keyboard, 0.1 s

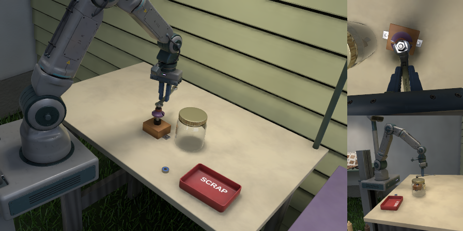R 30 633 1169, 0 100 0, -92 0 39, 14. Base. Camera 763, 6 52 85, 99 -11 0

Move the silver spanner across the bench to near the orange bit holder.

> q1 x14
